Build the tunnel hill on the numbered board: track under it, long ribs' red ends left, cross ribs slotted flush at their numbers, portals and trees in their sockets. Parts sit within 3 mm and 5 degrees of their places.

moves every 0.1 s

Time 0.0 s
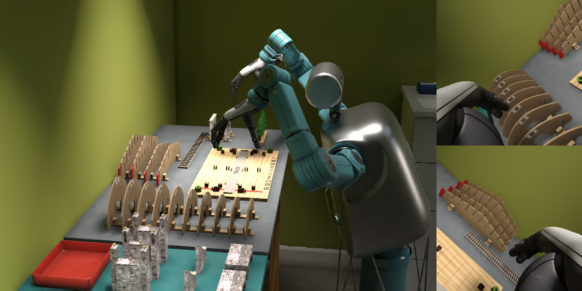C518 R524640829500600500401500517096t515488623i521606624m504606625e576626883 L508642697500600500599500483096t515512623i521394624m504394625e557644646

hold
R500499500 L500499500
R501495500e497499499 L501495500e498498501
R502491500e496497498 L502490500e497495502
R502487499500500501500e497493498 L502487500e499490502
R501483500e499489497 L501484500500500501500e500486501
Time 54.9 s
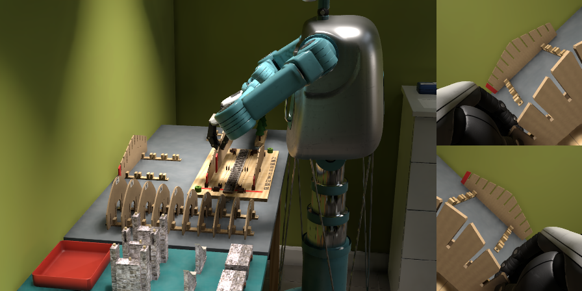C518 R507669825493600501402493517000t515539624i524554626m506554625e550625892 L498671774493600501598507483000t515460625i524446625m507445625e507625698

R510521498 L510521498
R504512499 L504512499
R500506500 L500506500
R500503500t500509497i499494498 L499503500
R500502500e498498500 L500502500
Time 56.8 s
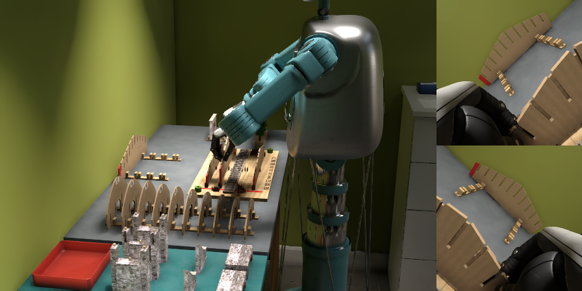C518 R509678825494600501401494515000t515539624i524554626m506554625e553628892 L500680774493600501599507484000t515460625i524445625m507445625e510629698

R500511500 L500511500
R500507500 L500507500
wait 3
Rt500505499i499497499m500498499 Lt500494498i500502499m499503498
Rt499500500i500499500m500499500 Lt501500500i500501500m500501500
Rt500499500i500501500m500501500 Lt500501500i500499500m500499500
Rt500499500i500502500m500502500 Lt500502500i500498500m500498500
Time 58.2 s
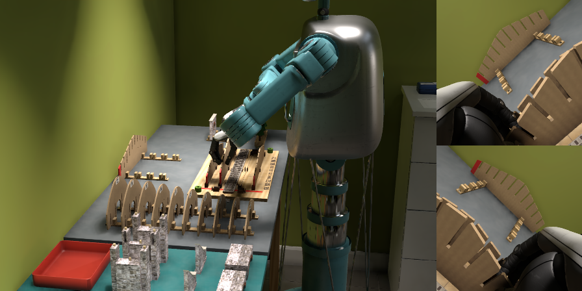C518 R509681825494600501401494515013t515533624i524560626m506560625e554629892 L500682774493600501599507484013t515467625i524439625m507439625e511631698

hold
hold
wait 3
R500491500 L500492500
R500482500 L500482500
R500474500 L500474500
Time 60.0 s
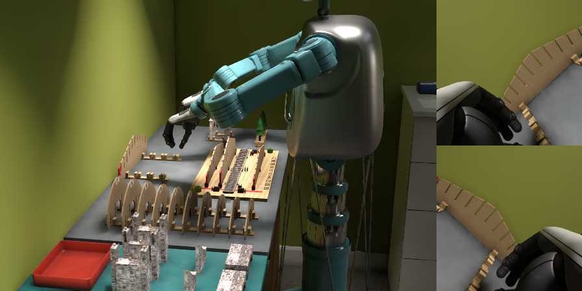C518 R467669832486599503402485516014t515532624i524561626m506561625e540619887 L458670782485599502598515483015t515468625i524438626m507438626e501618704

R446504509500500504500e483498481 L444504509501500504500
R445503509501500505500e482497477 L445504509501501504500
R445504508501500505500e481496473 L445504509501501504500
R446504508500500504500 L446504509501500504500
R449506508500501504500 L448505509501500504500
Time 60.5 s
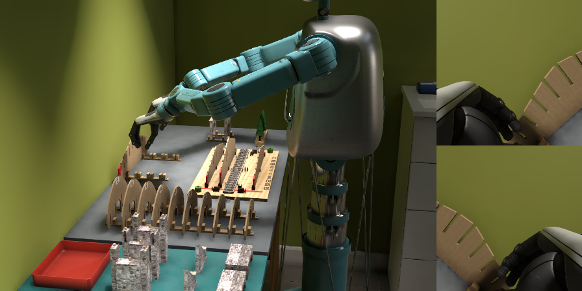C518 R438671837480598504404479516014t515532624i524561626m506561625e530617874 L429672787480598503597520484015t515468625i524438626m507438626e498616718

R459509507 L458509507501501503500
R473512504501500503500 L472512505500501503500
R486508502 L486509502
hold
hold
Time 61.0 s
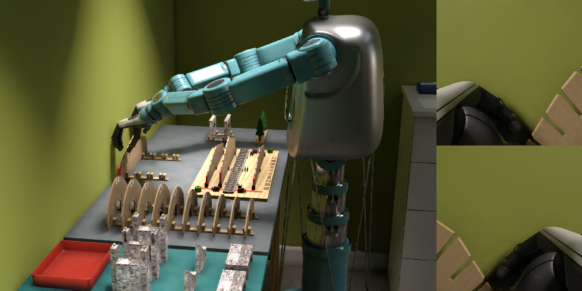C518 R425674840476597504404476517014t515532624i524561626m506561625e525616862 L416676789477597504596524483014t515468625i524438626m507440625e498616730

Lm500498500
Lm500497500
R500501500
hold
R500501500 Lm500496501
hold
R500501500 Lm500495502
Lm500495501
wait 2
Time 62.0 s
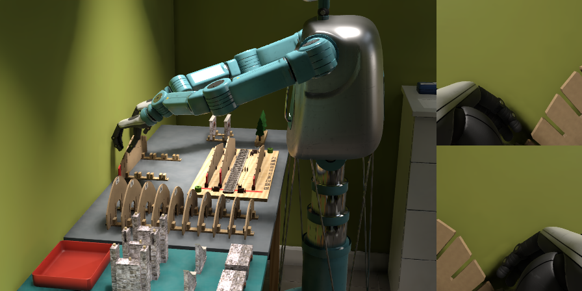C518 R425674839476597504404476517014t515532624i524561626m506561625e525617862 L416676789476597504595524483014t515468625i524438626m506439625e498617730

R499509499 L499509498m500495501
R499516499 L498517498
R499519499 L498522498500500499500
R499517500 L498520499
R499511500 L499514498
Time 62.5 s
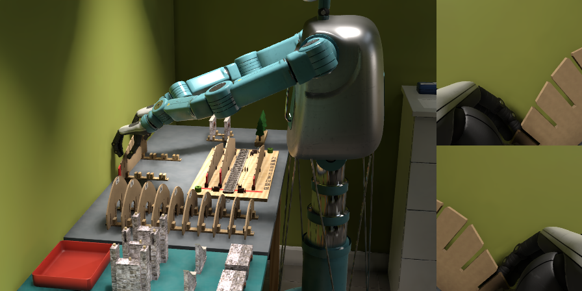C518 R425681839476597504404476517014t515532624i524561626m506561625e525619857 L416682789475597505595525483015t515468625i524438626m506438625e500620733

hold
R499501500 L499503499
Rt500503500i500496500m500497500 Lt500495500i500503500m500501501
Rt500505500i500494500m500495500 Lt500493499i500506500m500504500
Rt500505500i500494500m500495500 Lm500505500
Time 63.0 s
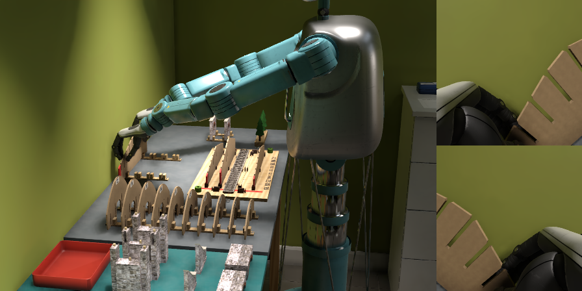C518 R425682839476597504404476517008t515535624i524558626m506558626e525620857 L415684789476597504595525483007t515464625i524442626m506440626e500620733

Rt500505500i500493500m500495500 Lt500494500i500506500m500506500
Rt500505500i500496500m500495500 Lt501500500i500506500m500505500
Rt500505500i500499499m500499500 L500500500t500501500i500506500m500506500
Rt500502500i499498499m500498499 Lt500496499i499502499m500501499
Rt500504498i499494498m500497498 Lt501490497i499502498m500502498
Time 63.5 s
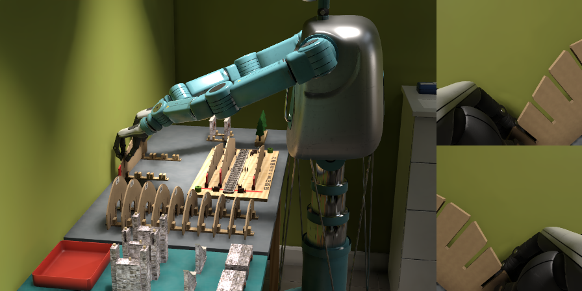C518 R425682839476597504404476517002t515539625i524555626m506556626e525620857 L415684789476597504596524483002t515464625i524447626m506446625e500620734

Rt500506497i499492498m500495498 Lt501488497i499502498
Lt501489497
Lt501491497i499503498
Ri498494498 Lt501492498
R500497500t501509497i497493497m499495497 L499497500t501489496i499505498m500504498
R500492500t501510497 L499491500t501488496
